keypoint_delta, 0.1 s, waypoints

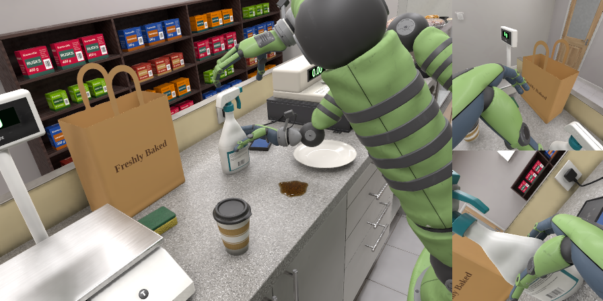R -38 462 984, -94 12 -33, -33 0 94, 72, tips 15 -7 144, 23 82 144, 6 77 144. L 6 221 857, -41 78 47, 86 15 49, 112, tips 15 22 142, 23 -104 144, 6 -105 144. Camera 558, -6 44 90, 99 13 0

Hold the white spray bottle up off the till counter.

R500500499483500551518500450t501543505i498474495m500491497 L499500500499497498506502502t500500500i500500500m500499500
